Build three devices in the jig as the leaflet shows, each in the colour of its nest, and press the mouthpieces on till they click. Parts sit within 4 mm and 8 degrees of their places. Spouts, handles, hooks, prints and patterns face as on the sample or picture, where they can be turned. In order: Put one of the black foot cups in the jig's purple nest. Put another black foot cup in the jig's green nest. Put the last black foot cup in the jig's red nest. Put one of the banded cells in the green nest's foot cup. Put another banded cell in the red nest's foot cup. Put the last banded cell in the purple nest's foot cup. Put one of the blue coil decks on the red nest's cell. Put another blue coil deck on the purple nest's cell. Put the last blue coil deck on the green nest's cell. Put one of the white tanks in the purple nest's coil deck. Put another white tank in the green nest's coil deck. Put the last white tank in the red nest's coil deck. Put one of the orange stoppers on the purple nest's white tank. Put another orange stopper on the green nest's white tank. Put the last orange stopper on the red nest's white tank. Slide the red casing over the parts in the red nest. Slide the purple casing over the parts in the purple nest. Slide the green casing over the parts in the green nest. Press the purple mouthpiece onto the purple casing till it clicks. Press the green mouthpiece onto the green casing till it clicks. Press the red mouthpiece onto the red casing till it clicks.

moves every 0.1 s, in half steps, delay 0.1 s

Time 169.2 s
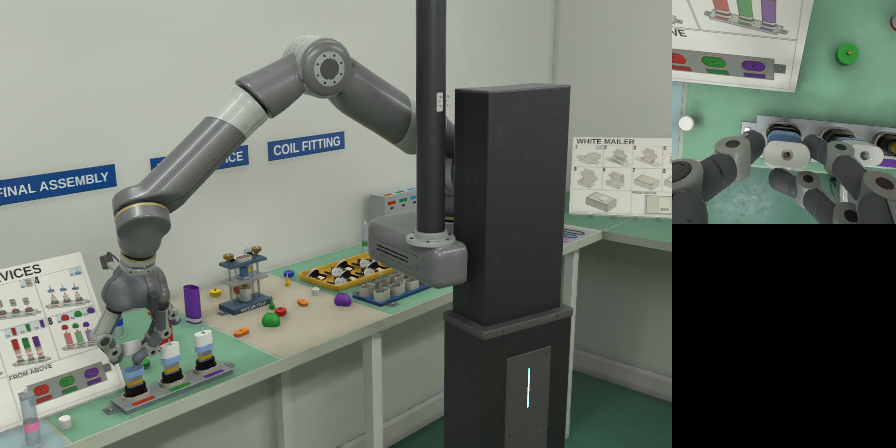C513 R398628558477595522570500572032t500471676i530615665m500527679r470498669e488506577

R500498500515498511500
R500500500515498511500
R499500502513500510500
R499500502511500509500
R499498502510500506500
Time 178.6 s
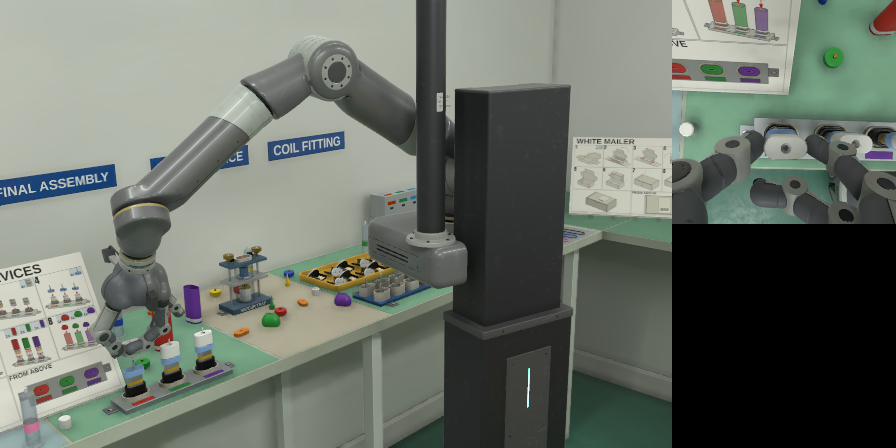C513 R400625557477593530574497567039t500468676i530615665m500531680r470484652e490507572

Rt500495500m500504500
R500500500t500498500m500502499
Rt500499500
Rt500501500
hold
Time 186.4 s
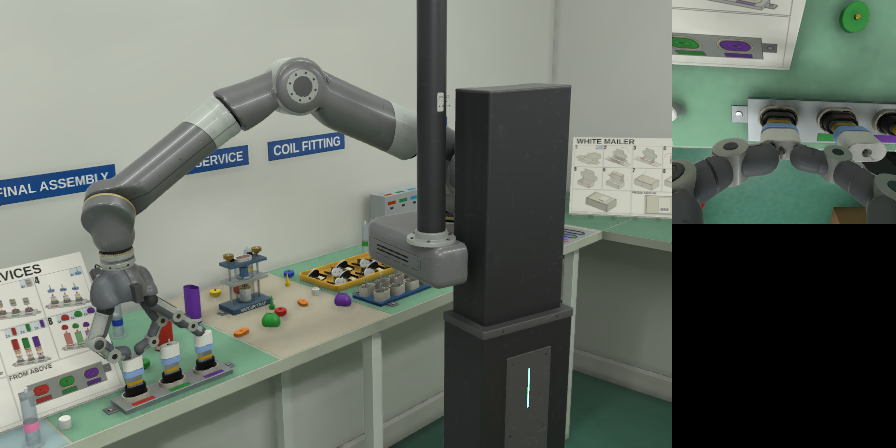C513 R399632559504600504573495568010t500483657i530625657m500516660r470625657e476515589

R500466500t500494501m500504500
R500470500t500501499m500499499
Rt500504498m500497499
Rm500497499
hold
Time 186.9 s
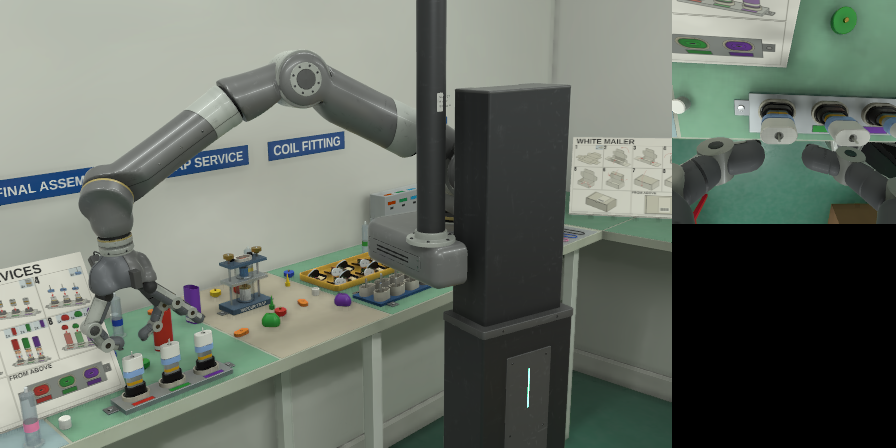C513 R399626559504600504573494568028t500473659i530625657m500524661r470625657e478512589

hold
R502476512500498500500
R501454529502496501500
R503450557502496501500
R503462581503494499500e512462544
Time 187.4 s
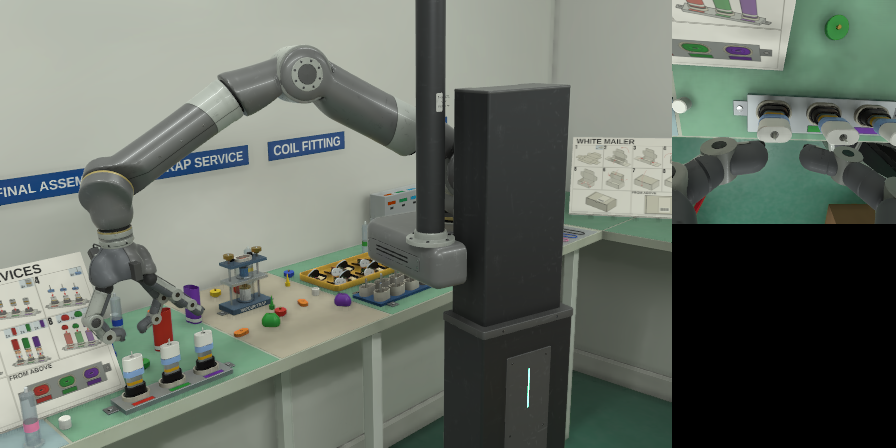C513 R400620563504600505571494570025t500475658i530625657m500523660r470625657e481506592

R501474598504494500500e510464549
R503486603504494500500
R503494603504494502500
R501500604504494502500
R498504605504492500500
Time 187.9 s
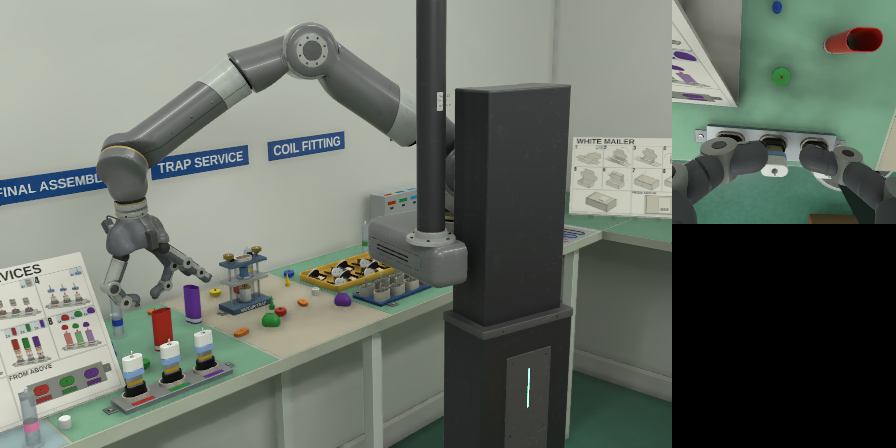C513 R400615590502600508567492574024t500475658i530625657m500523660r470625657e483498605

R494508604504492500500
R489514601504494502500
R487518601504494502500
R483524601504494502500
R479526599504494502500
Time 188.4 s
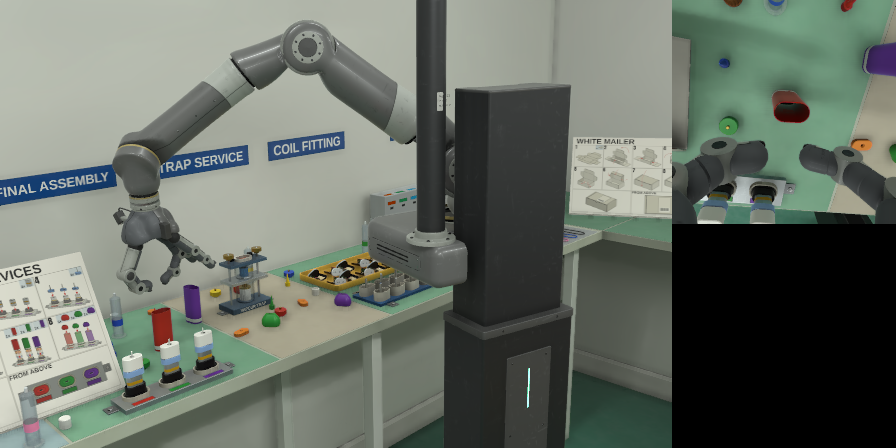C513 R397618618501599512562490578024t500475658i530625657m500523660r470625657e481499616

R476530596504494502500
R473534593504494502500
R469538591503494503500
R467540590503494503500
R466542588503494503500e477552547
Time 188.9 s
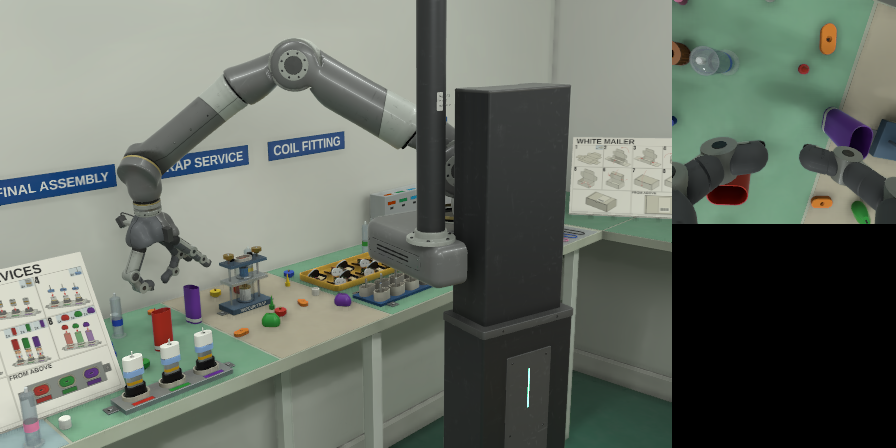C513 R391627642499599514558489581024t500475658i530625657m500523660r470625657e476507625

R467546586504492502500e477558547
R469550582504492502500
R472552575505494504500
R480552554
R488546530501496503500
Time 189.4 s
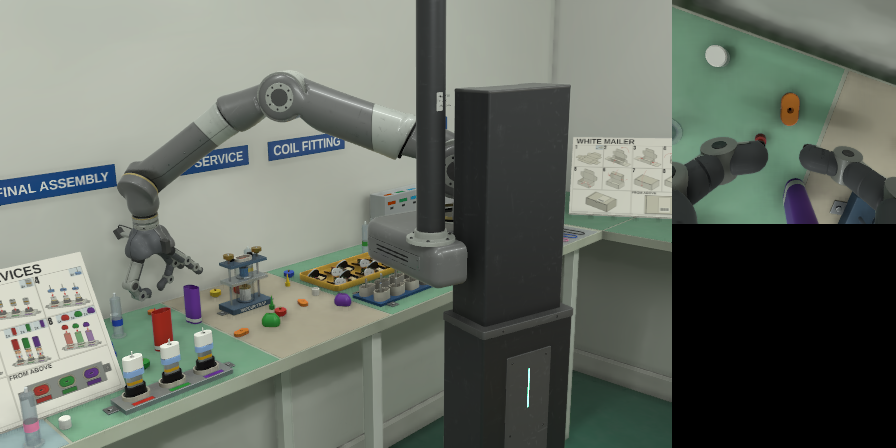C513 R381641667497598517552487584024t500475658i530625657m500523660r470625657e468527638

R495528511501498503500
hold
hold
hold
hold
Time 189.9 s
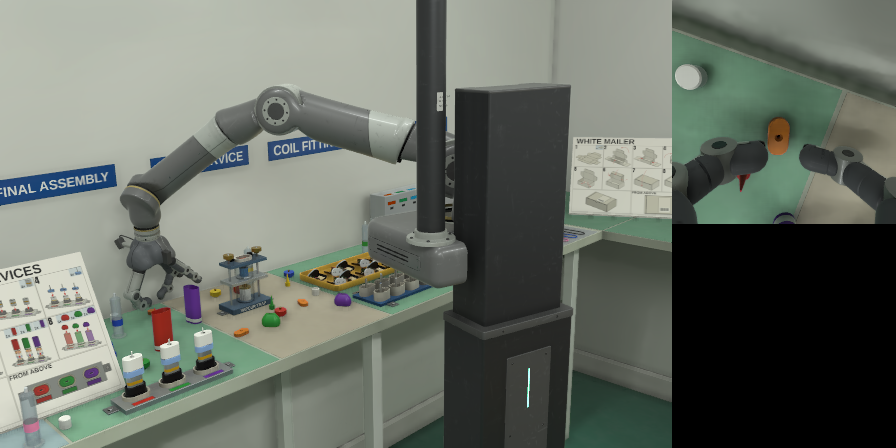C513 R380646669496598518552487585024t500475658i530625657m500523660r470625657e467529639

R497516501
R497530501500502500500
R497536501
R500530500
R500516500
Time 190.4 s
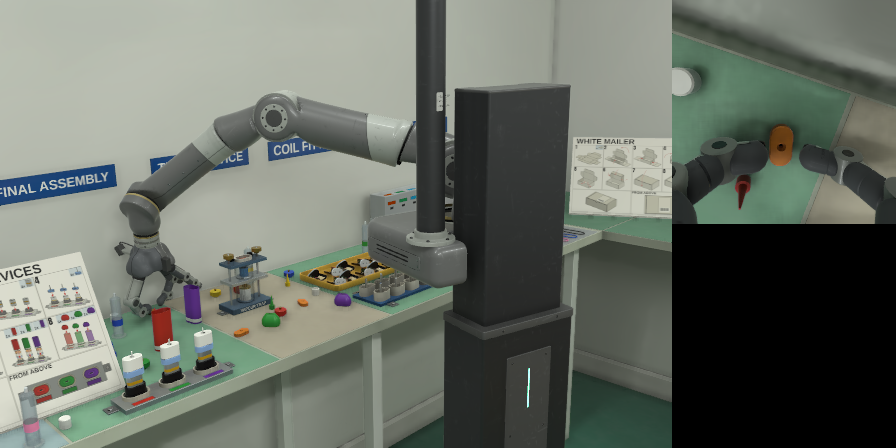C513 R380652670496598518552487584024t500475658i530625657m500523660r470625657e466535639

hold
hold
Rt500502500m500496500
Rt500503500m500495500
Rm500495500
Rt500504500m500495500
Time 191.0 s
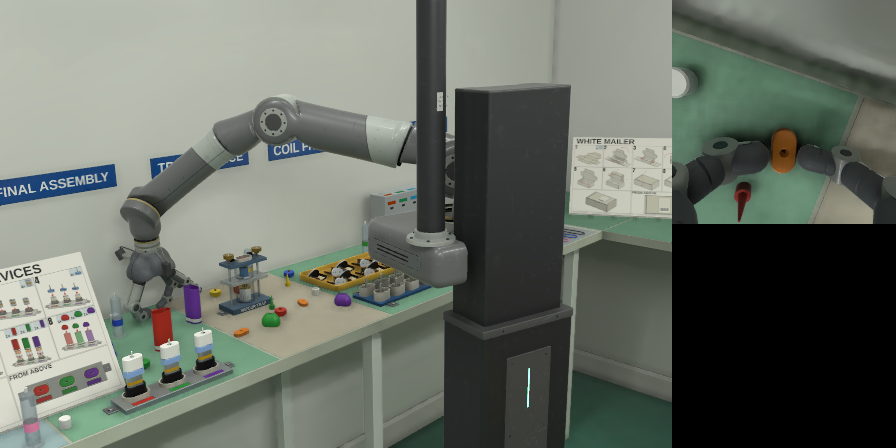C513 R380653669496598518552487584019t500477658i530625657m500519660r470625657e466535639

hold
Rt500504500
Rt500500499i500499501m500497498r500499501
Rt500501498i500494505m500495497r500495504
R502498501i500493506r500493506
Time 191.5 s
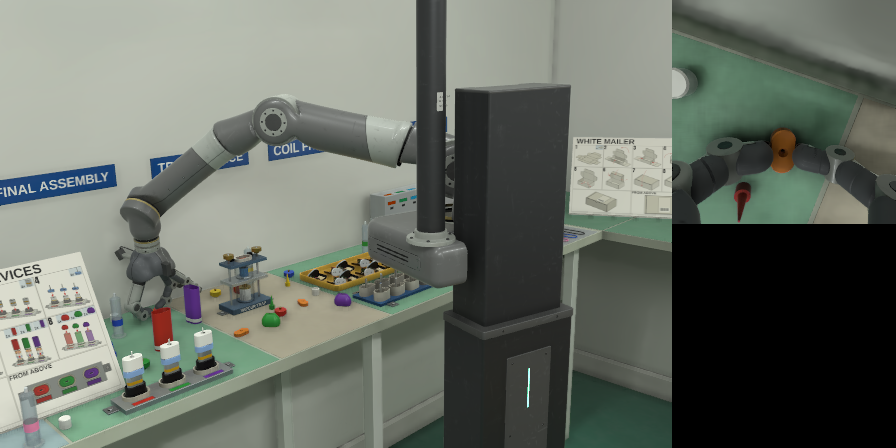C513 R380653669496598518552487584014t500479658i530624657m500517660r470625657e466535639

R503480499t500503499i500493506m500495498r500493506
R502458496500494500500i500492506r500492506
R509436484499482502500t500504499i500493505m500495498r500493506
R519420469497474501500t500505498i500493505m500493498r500493505
R528410453498468499500i500492505m500492497r500493505
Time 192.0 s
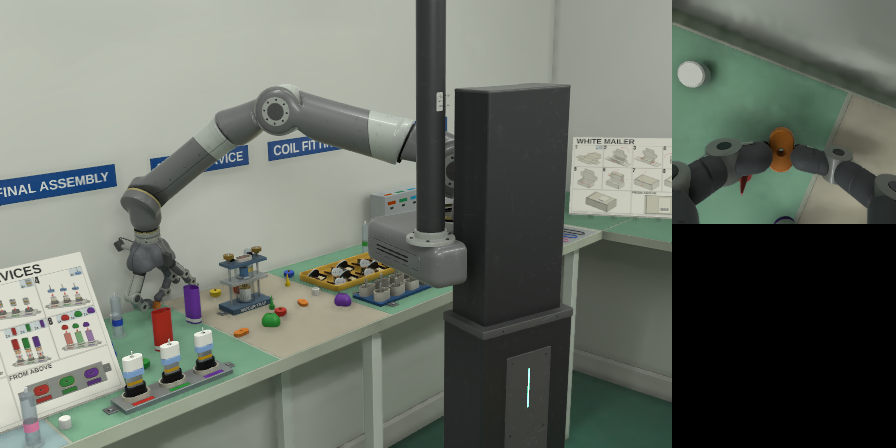C513 R381646668494598517547487587013t500479658i530614666m500516660r470615665e468527639

R533412445498464499500t500506497i500492505m500491496r500495503
R539424432498464499500i500492505m500490495r500494504e551412493
R546436426496464498500i500492504r500494503e551422493
R549450418496464498500i500493504r500494503e549432486
R551464413496464498500e545442484
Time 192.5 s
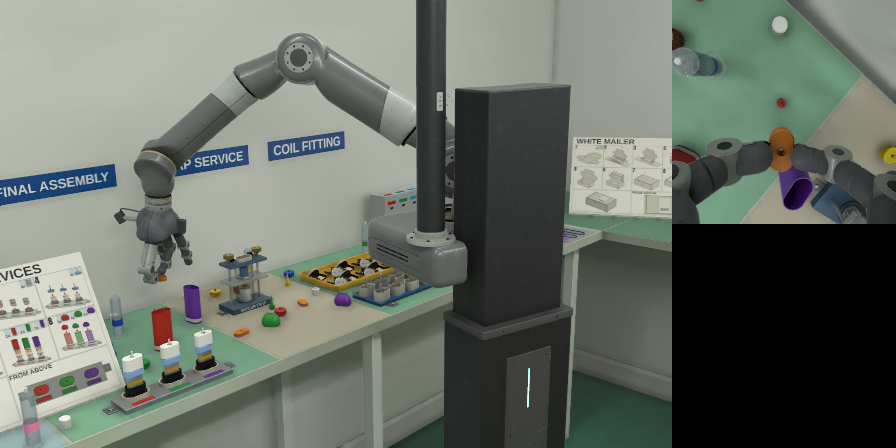C513 R390624652488598513516489598013t500479658i530603673m500515660r470606671e481502636

R553478407496464498500i500495502r500494503e540452482
R553486407496464498500e535460482
R554494405496464498500r500494503e531466482
R554498405499464497500e528472484
R556500406499464497500e524476484
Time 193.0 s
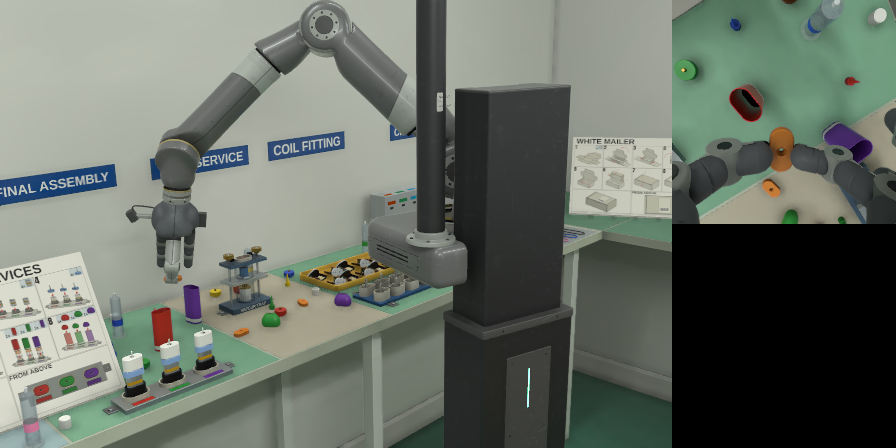C513 R406618624485599505478492597013t500479658i530595676m500515660r470597675e494487629

R556500406496464498500
R554500405496464498500
R554500405497464497500
R552504409497464497500
R549510416497466497500
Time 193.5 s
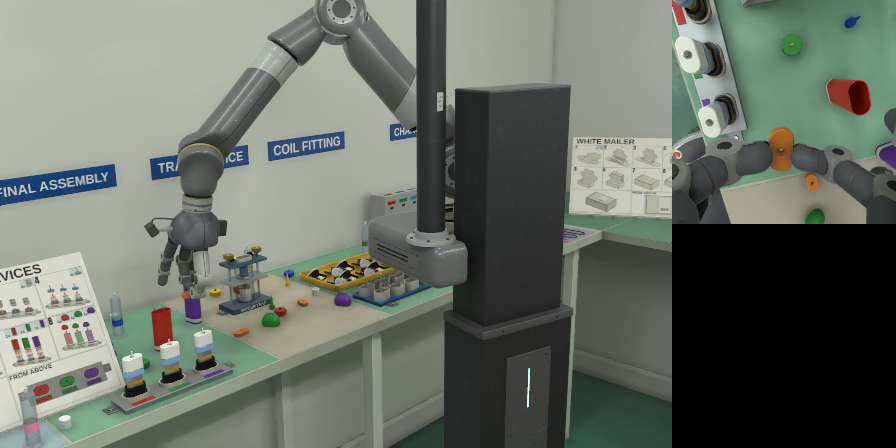C513 R421618597486599499446493584013t500479658i530595676m500515660r470596676e499482624

R537526437496474498500
R520538463498482499500
R508530486498490499500
hold
hold
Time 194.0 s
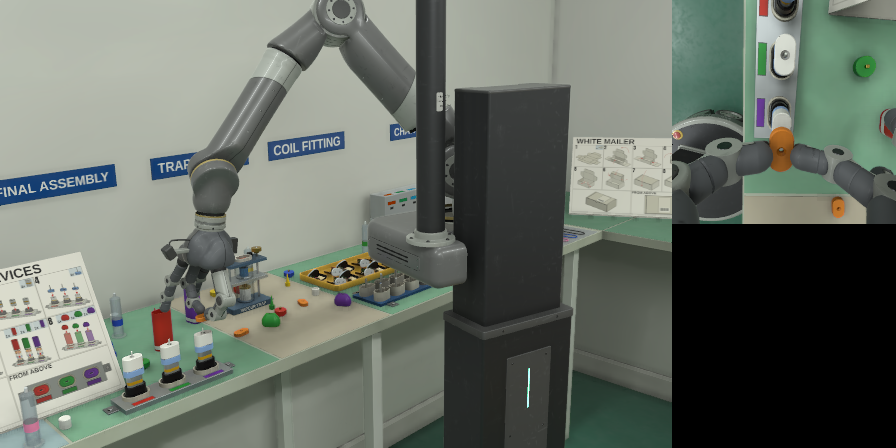C513 R428625585487599495431495572013t500479658i530595676m500515660r470596676e496484622

R500498500500500500500
R498500499
R494502498500502500500
R491504496502504501500
R492508494
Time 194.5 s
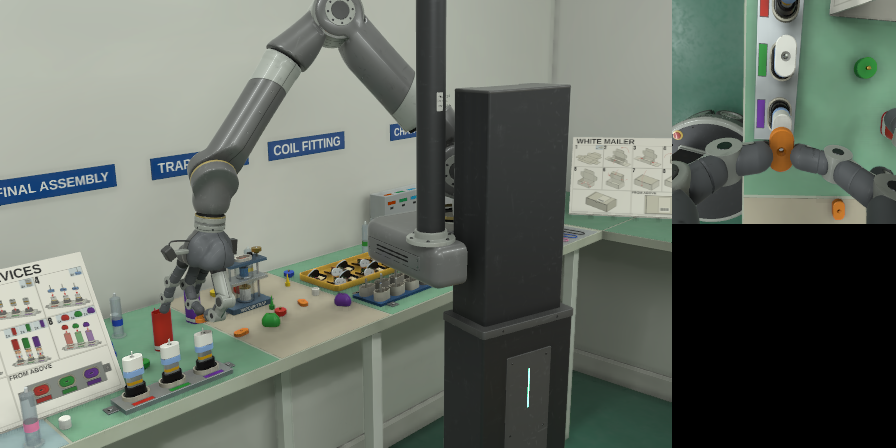C513 R427625585487599495432495573013t500479658i530595676m500515660r470596676e495485621

R497512497
R500514500
R502514501
R502512501
R502512501
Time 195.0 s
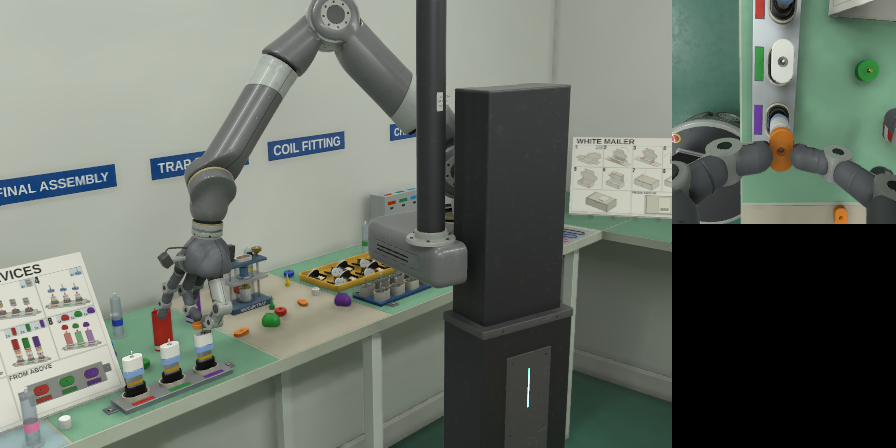C513 R426628584487599495432494573013t500479658i530595676m500515660r470596676e493486620

R500512500
R500516500
R500520500
R500520500
R502514501
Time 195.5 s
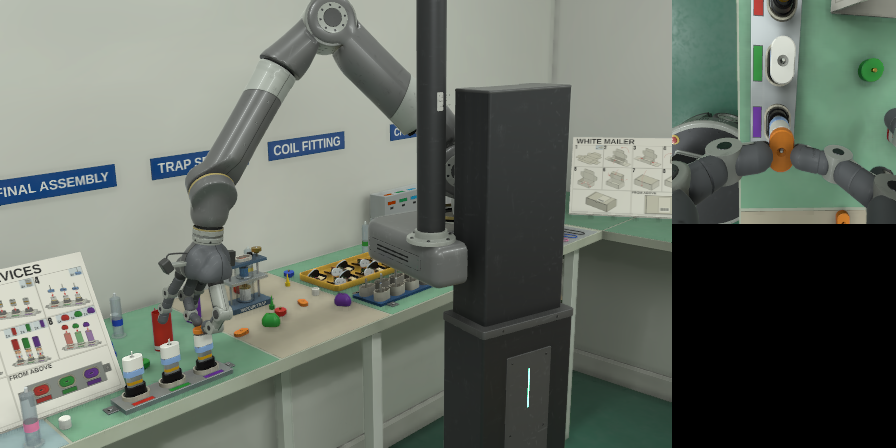C513 R426631585487599495432494573013t500479658i530595676m500516660r470596676e492488619

hold
R502506501
R502502501
hold
R502502501
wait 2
Rt500503499m500495498
Rt500500499m500499500
Rt500498500m500502500
Rt500497500m500503500
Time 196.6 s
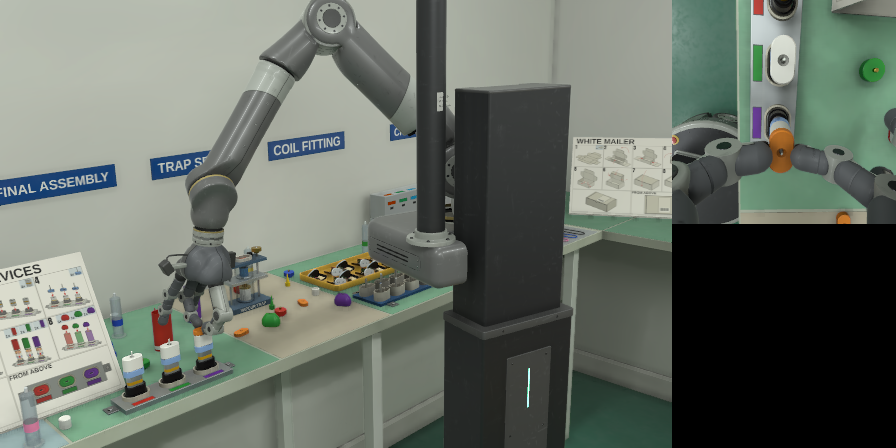C513 R426631585487599495432494573014t500478657i530595676m500515660r470596676e492488619

Rt500496500m500505500
Rt500493500i500508496m500509500r500508496
Rt500496500i500516491r500517491
Ri500517490m500505500r500519489
Ri500516490r500515490
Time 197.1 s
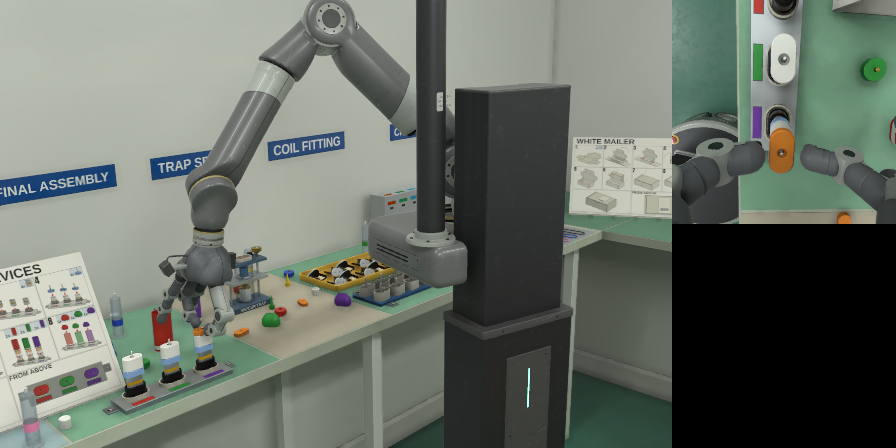C513 R426631585487599495432494573029t500472657i530608669m500525660r470610669e492488619

Ri500512491r500509493
Ri500510492r500509493
Ri500508494r500508493
R502488501500498500500
R505466504500494500500
